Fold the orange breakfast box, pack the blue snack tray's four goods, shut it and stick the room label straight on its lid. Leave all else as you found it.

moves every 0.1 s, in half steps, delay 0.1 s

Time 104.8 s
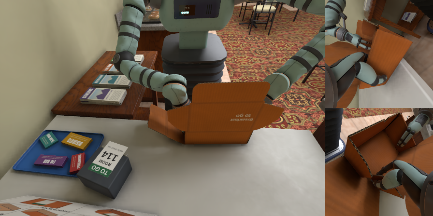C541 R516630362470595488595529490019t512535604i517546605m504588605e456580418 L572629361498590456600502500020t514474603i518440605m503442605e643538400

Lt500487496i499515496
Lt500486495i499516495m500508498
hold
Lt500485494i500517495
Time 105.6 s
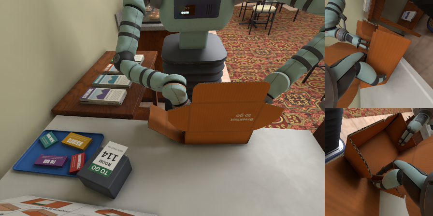C541 R516630362470595488595529490019t512535604i517546605m504588605e456580418 L572628361498590457600501499012t514471603i519446605m504446604e642536399

L501488498516498500500t501479491i498516494m500508498
L498488499513500501500t501479491i498513495m500507498
Lt501479490i499514495m500507498
L498492499t501477489i499515494m500508497
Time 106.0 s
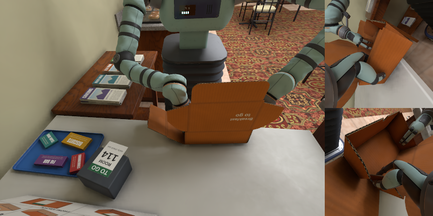C541 R516630362470595487595529490019t512535604i517546605m504587605e456580418 L573627360498594466600502500004t514468602i517451604m504450604e640532396

L498494499501500498500t501475488i499517493m500509497
Lt502475487m500510496
hold
L497498501495500501500
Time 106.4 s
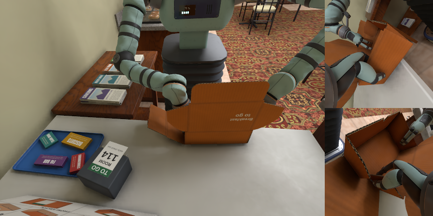C541 R516630362470595487595529489019t512535604i517546605m504587605e456580418 L573627360499594466600501500004t513468603i514452604m504451604e639531395

L493506503483500501500
L493512503477500500500t502474486i502517492
L493512503478500501500
L493520503486500501500i500515493
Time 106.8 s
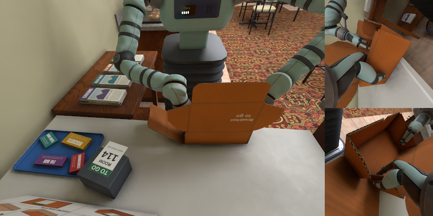C541 R516630362470594487595529489019t512535604i517546605m504587605e456580418 L573628360498589455600502500003t513469603i519453604m504452604e644539401

L496526502493500500500i495513494
L496530502t505473487i496515493
L497532498t507473487i500516492
L497532498
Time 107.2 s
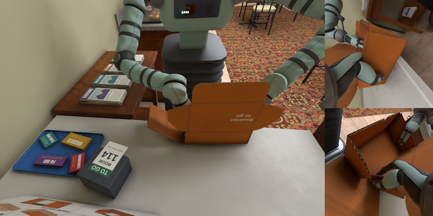C541 R516630362470594487595529489019t511535604i517546605m503588605e456580418 L572630361498586450600502500003t509470603i516455604m504453603e645543403

hold
L499522497
L499504497
R496514500503498507500 L498494499
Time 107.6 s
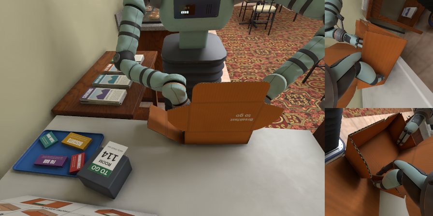C541 R516630362470594487595529489020t511535604i517546605m503588605e456580418 L572631361498587451600502500003t509470603i519455603m504454603e645542403

R498504499501498503500 L497496498
R500498500502502501500 L496496495500506500500
R500498504501504503500m499502499 L493496489500514500500
R499498509501506503500m497504498 L492496486498518499500
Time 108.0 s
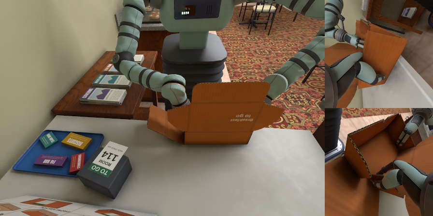C541 R516630361471595488595527488019t512535604i517547605m505588606e455580419 L572630359497587451600502497003t510470603i519455604m504454603e644541401

R500498512501506503500m495506497
R500498512501506503500m495506497 L498498503500504500500
R500498512501508503500m499501500
R499498509500506500500m502498501
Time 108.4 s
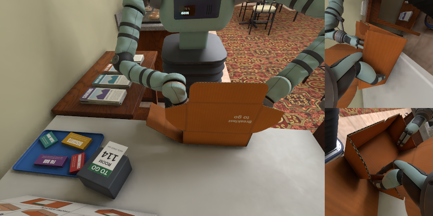C541 R516630363469595489594529483022t512535604i517547605m500593603e454581420 L571630358494587451600501490003t511470603i519455604m504454603e643540400

R500498504500502500500m503496502 Lt505472486
R499498502
hold
Rm502498501
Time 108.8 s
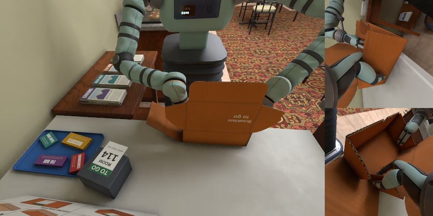C541 R516630364469595490594528481021t512535604i517547605m503590605e454581420 L571630358494587451600502490003t510470603i519455604m504453603e643540400

Rm502497501
Rm503497501
R497498505m503497501
hold
Rm501498501
Lt504472486
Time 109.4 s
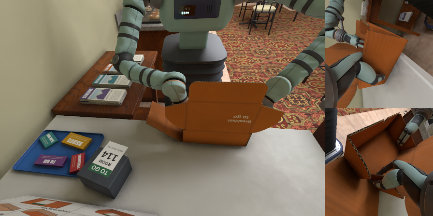C541 R516630364470595490594528481020t512535604i517547605m505589606e454581420 L571630358494587451600502490003t510470603i519454604m504453603e643540400

hold
Rt497499500i500501499m500506499
Rt495488502i499507500m500516495
Rt494483502i499510501m501517495
Rt496483502i499516503m501516494
Rt499498500i500516502m502516492
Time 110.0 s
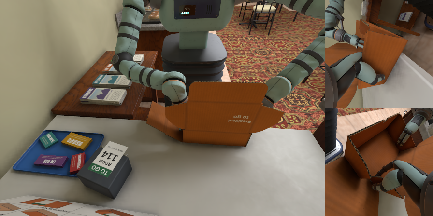C541 R516630364469595490594528481047t507521606i516558606m505604601e454581420 L571630358494587451600502490003t510470603i519454604m504453603e643540400

Rt501507499i501517501m502515491
Rt504517497i501517499m501515490
Rt506521495i501516498m500508495
Rt507521494i501514497m499504498
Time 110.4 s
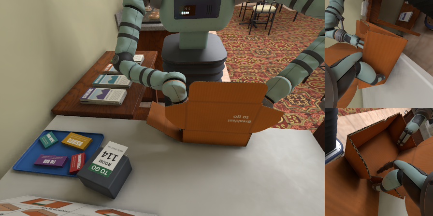C541 R516630364469595490594529481054t510533604i517579606m507622591e454581420 L571630358494587451600502490003t510470603i519454604m504453603e643540400

Rt506515495i501514496m499503499
Rt504505498i502514495m499503498
R501498503t501491502i502513494m500504497
Rt499482504i501511494m500504497
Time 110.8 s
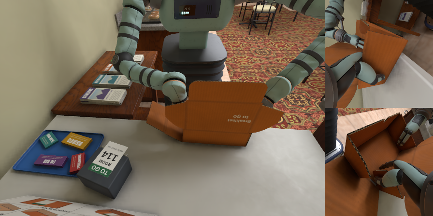C541 R516630364469595490594529481055t515543601i519595601m506626589e454581420 L571630358494587451600502490003t510470603i519454604m504453603e643540400

Rt498479505i500511494
Rt498476503i500511492
R501480503t497487502i500510493 Lt502486495i498508497m500504498
R503452502t496502500i501508493 Lt501500500i500501500m500501500
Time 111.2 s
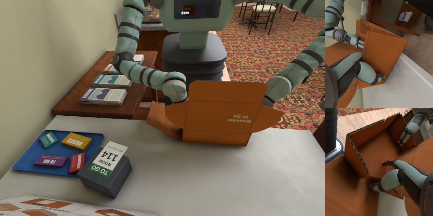C541 R516628364469595490594529481081t513518606i519609593m506629586e454581420 L571630358494587451600502490004t509470603i519454604m504453604e643540400

R504426505498502499500t496510499i501509491m500500499 Lt500501500i500499500m500499500
R499412513496506500500t497511499i501507492 Lt500501500i501499500m500498500
R486424534489510498500t498512498i501507493 L500496500t500501500i500498500m500498500
R471454560483514497500t498509498m500503496e453514546 Lt500502500i500497500m500497500
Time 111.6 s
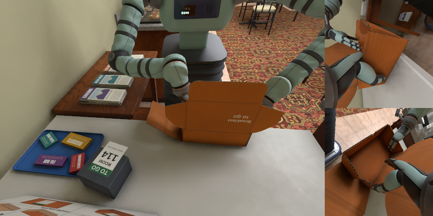C541 R516612368469594487593527476081t508529605i520618583m506627589e449577418 L571630358494587451599502490008t509473604i519452604m504451604e643540400

R457480579482516496500t500504499i501502498m499504495e445528574 Lt501509500i500490500m500491501
R450490589480518495500t501500500i501500500m498504495e442528591 Lt502514500i499482500m500486501
R448494593480518495500t502499501i501500500e442524603 L499498502t503517501i499480501m500482501
R448496593482518496500t502499501i501500500 Lt502518501i499481501m500481501
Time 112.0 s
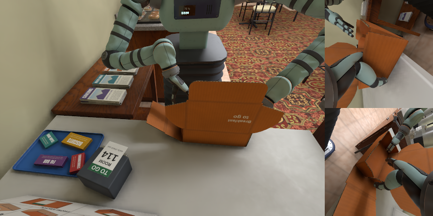C541 R506609386471593476590518461079t508532604i522620581m504628586e436583438 L571630358494587451600502490036t511485604i519436605m504437605e643540400

R450504589480518497500 L502498501t501514500i499486500m500485500
R452516583480518497500t500498500
R452534571480516497500t500497501
R453558558483516497500t500497501 Li500499500m500498500
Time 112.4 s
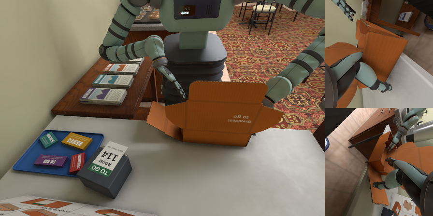C541 R495613403470589466584508447081t509531605i522620581m504629586e426583465 L572630358494587451600501490063t512498604i518422605m504423605e643540400

R455576543485512498500t501497501
R459586524487508499500t499497501 L502496501
R465592507491506499500t499495501
R468594495494506499500t498495501
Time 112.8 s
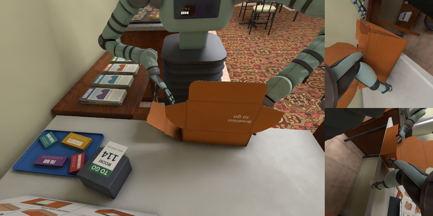C541 R486631408469586460580502440081t509526606i522620581m504629586e423579481 L572630358494587451600501490064t512499604i518422605m504422605e643540400

R475572494496504500500t498495500
R488532500t498497500
L502496501500498500500
Rt499499500 L502496501
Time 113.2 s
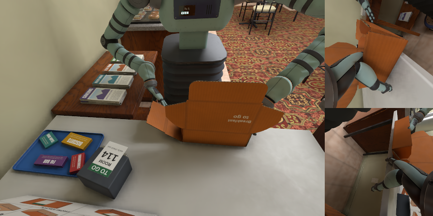C541 R483641407468586459579500439081t507522607i522620581m504629586e425580483 L572630358494587451600501491064t512499604i518422605m504422605e643540400

L500474504509500501500
L499438509524502498500
L496418514534500495500
L492418514536498494500
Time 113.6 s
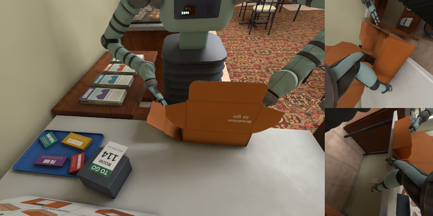C541 R483641407468586459579500439081t506521607i522620581m504629586e425580483 L572619360495593464600502491065t512499604i518422605m504422605e639523394

Rt500501500 L477436512537492497500
L452464510534484497500
L437486508534482497500
L433496506533480499500
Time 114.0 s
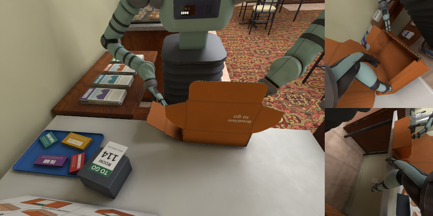C541 R483641407468586459579500439081t506522607i522620581m504629586e425580483 L563611362499599489600501501065t512499604i518422605m504422605e624509386

L447522506524484498500
L471564506
L491586504502498501500
L501584503
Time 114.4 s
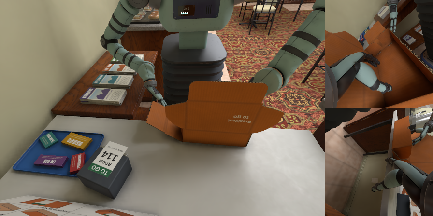C541 R483641407468586459579500439081t506522607i522620581m504629585e425580483 L555623363500600501600500509065t512499604i518422605m504422605e614519382

L505568503
L502548504
L501528503
L502514504
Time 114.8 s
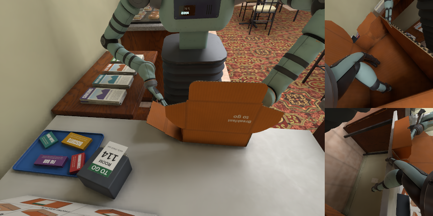C541 R483641407468586459579500439081t506522607i522620581m504630585e425580483 L555633363499600500600501509064t512500604i518422605m504423604e614529382

hold
Lt501500501
Lt502500501m500498501
Lm500497502
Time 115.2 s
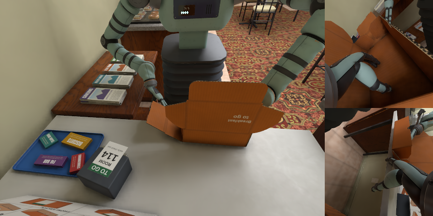C541 R483641407468586459579500439081t506522607i522620581m504630585e425580483 L555633363500600500600500509064t512500604i518422605m504424604e614529382

hold
R505496496 Lt502499500m500496502
hold
Lm500495502
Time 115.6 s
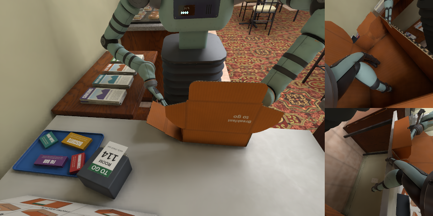C541 R483641407468586459579500439081t506522607i522620581m504630585e425580482 L555633363499600500600501509064t512500604i518422605m504424605e614530382

Lt503499500
hold
R500498496 Lm500495501
R499498474500502500500 Lm500494501
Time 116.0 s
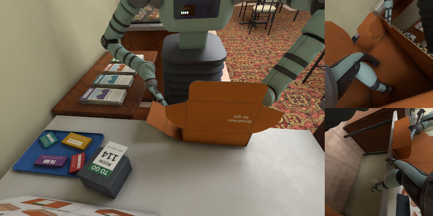C541 R483641406468586459579500439081t506522607i522620581m504630585e425580482 L555633363499600500600501509064t512499604i518422605m504423605e614530382

R500498451
R505488454500502500500 L503514502t503500501
R509476470e499502471 Lm499494502
R509468485e495498481
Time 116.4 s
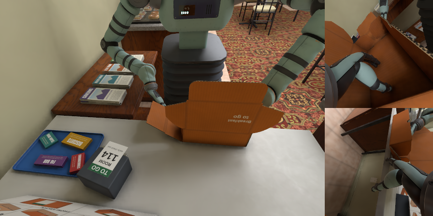C541 R484639398468586460578500438081t506522607i522620581m504630585e425582474 L555633363499600500600501509064t512499605i518422605m504423605e614529382

R512466491e498500487 Lt503500500
R518462490e503504488 Lm499493501
R522458487499502497500m499502498e507508485 Lm499492501
R525468485501506491500m499504494e513512489
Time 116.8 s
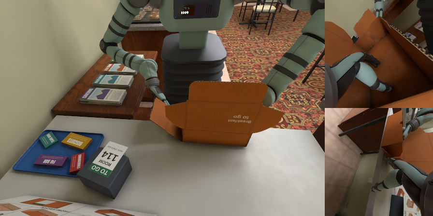C541 R487631396468586460578499437081t506522607i522620581m504630585e426582471 L555633363499600500600501509064t512499605i518422605m504423605e614530382

R528482482500510484500m499505493e519516495
R525492482498514476500m499504493e522516506 Lm499492501
R521500485499518471500m499502496e521516515 Lt504501500
R518504485497520470500m500502497e525516517
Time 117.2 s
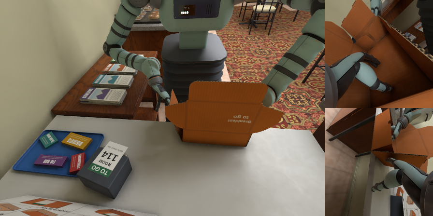C541 R493629392479590463569487429081t506522607i522620581m503633581e430586472 L555633363499600500600501509064t512499605i518422605m504423605e614530382

R518506485497518470500m501504493e527516521 Lm499491501
R521506485498518468500m502504493e530518520
R521506485500518469500t501501500m503503494
R518506485500518469500m501500499
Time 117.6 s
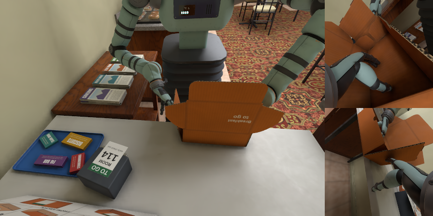C541 R498631389496593464553471420081t506522607i522620582m504635578e437590476 L555633363499600500600501509064t512499604i518422605m504423605e614530382

R518504485497518470500i501502498m500498503
R520506486497518470500i502503497m499497504 Lm499490501
R520506486499518471500i502503497
R512504491500512481500i502502498m499499501
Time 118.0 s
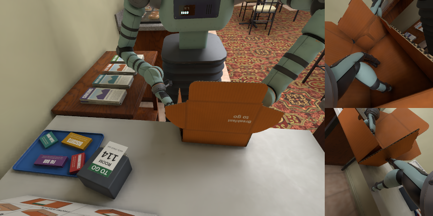C541 R502633386512592462534460415081t507523607i523622580m504630585e446594481 L555633363499600500600501509064t512499604i518422605m504423605e614530382

R505500496i502500500 Lt505502500
Ri502502497m500502497
Ri501504494
Rt503495499i499491509m500487511
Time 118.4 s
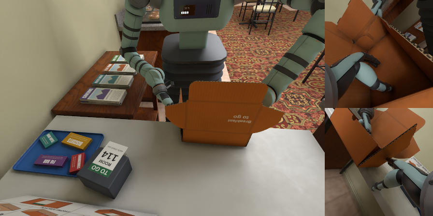C541 R503633385514591462531459414081t507523607i524623578m504628587e447594481 L555633363499600500600501509064t513499604i518422605m504422605e614530382

R502490497495500497500t504492498i494443527m500437519 Lm498489500
R503482495491500492500t503492498i494420520m500441516 Lt504502500
R504480493489500491500t503496499i496430504m500458504
R504480493488500493500t501499500i499459490m500487497 Lm499491501
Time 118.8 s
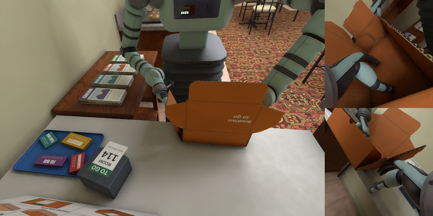C541 R504630384518588457529453416032t512516606i517551602m504569607e448594483 L555633363499600500600501509066t513499604i518422605m503420605e614530382

R504480493488500493500t500497499i499483493m500494498 Lt504502500m499492501
R505478491487500490500t500497498i499495498
R512474484487500494500t501499498i499502502 Lm499493501
R521470477487500502500i500506504
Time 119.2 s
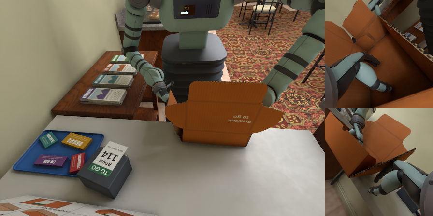C541 R506625382523583449526444421023t512515605i517536596m504564605e451595484 L555633363499600500600501509066t513499604i518422605m503420605e614530382

R524464480488500500500i500511505
R525458485491500495500i500514505 Lm500494501
R525460485493500496500i500519506 Lt504502500
R526466483494500499500i501519504
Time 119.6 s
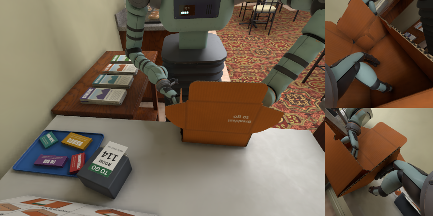C541 R511617378524578443525438426030t513515604i516551603m504563605e455597482 L555633363499600500600501509066t513500604i518422605m503420605e614530382

R526478481498494508500i501517503
R526490481503488514500i502515502 Lt503502500m500495501
R522498483508480517500i502517502
R517502484513474517500i502518502 Lt501499501
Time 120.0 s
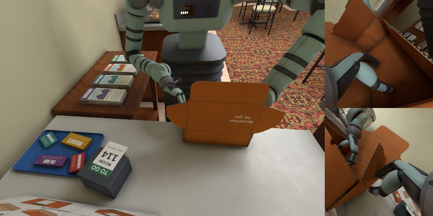C541 R515614375522581446536442427035t513515604i516562605m504563605e451597472 L555633363499600499600502509068t515503604i518422605m502423605e615530383

R512504484517472518500i503513501 Lt500498501
R509504485519472519500i503507500 Lt500498501m501492502
R506504487517474522500i503501500 Lt499500500m501495501
R505506489515478525500i502497500e463458410 Lt498495501i500504501m501501501
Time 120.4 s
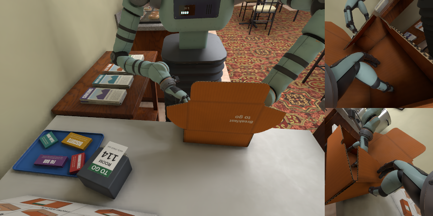C541 R517615372519590460558457431041t513515604i519574605m504563604e439590452 L555633363499600500600501509067t515502605i518422605m503422605e614530382

R506508487516480528500i501495501m500501501e476458413 Lt498488501i500508501m501504500
R506508487516480528500i499493500e489460418 Lt498481500i500511500m501506500
R506510487515480530500i498493500m500503502e496462425 Lt499479500i500512500m501506500
R504512486513478529500e503464429
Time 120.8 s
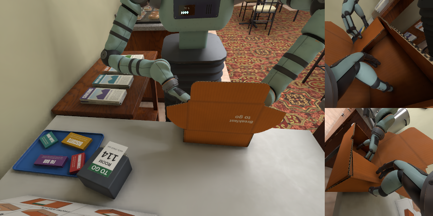C541 R518617370504595470574477437037t513515604i519567606m504563605e436581435 L555633363499600500600501509061t514499605i518426606m503425605e614529382

R502514485508478529500i499497500m499502502 Lt499484500i500506500m500503500
R499520483501478529500 Lt499490500i500503500m500499500
R497526482497476528500 Lt499493500i500501500m500498500
R497530482497474524500m500500501 Lt500496500i500499500m500497500
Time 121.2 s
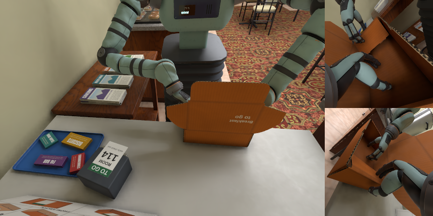C541 R518621367489595470587495451038t513515604i518564606m503566606e438576424 L555633363500600500600500509057t513496605i517427605m504427605e613529382

R497532486497472517500 Lt499498500m500497501
R496532491498470511500m500498500 Lt499499500i500498500m500496501
R496534491499468506500i500498499m500498499 Lt499500500i500497500
R496532491499468506500m501497499
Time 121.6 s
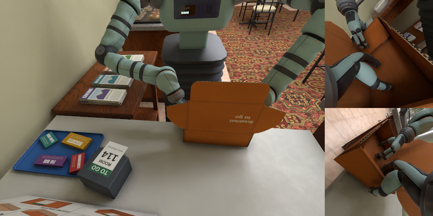C541 R518628364488593465596502472037t513515604i518565606m503565606e438571419 L555633363500600500600500509057t514497605i518427605m504426605e613529382

R496520495498480503500 Lt499501500i500496500
hold
hold
hold
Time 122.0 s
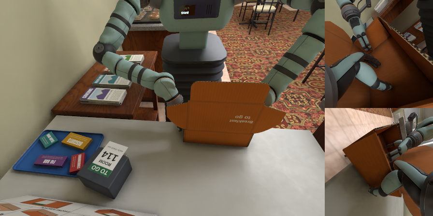C541 R517630363490593463598503481036t513515604i518564605m504564606e438569417 L555633363500600500600500509057t514497605i518427606m504426605e614529382

R496500500499498497500t500501500i500500501 Lt499502500
R493498500498498496500t500504501i500501501
R495498501496498495500
R495498501496496495500t500504500
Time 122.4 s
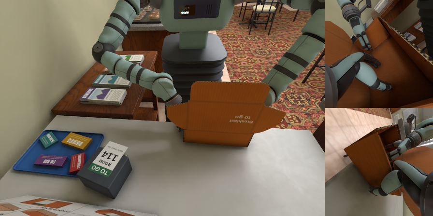C541 R517630363493592462598500482035t513517605i518566606m504565606e436569418 L555633363500600500600500509058t514497605i518427606m504426605e614529382

R495496501497498498500t500505500
R496496500496500500500t500505499 Li500496500
R496494500495500501500t499504500i500498499m500498499
R496492502493500500500t499504500i500499499
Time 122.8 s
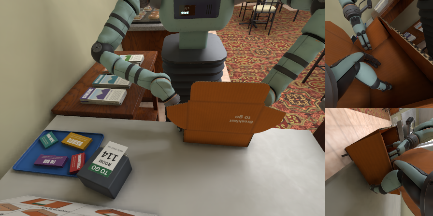C541 R516629363494591459599499484031t513523604i518567606m504566606e435569419 L555633363500600500600500509058t514497605i518426606m504426605e614529382

R496494502493500500500m499498499
R497494501t500503500i500499500m499499500
R497496501497500501500t500503500i500499500
Rt500503500i500499500
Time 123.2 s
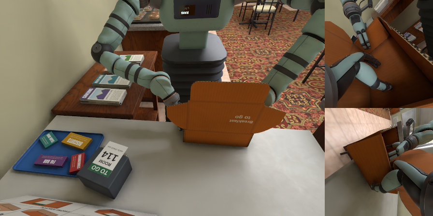C541 R516628364494589455599499484029t513526604i518568605m503567606e434570421 L555633363500600500600500509058t514497605i518426606m504426605e614529382

Rt500503500i500499500
Rt500503500i500499500
Rt500503500
Rt500503500i500499500
R498496499505500499500t500503500
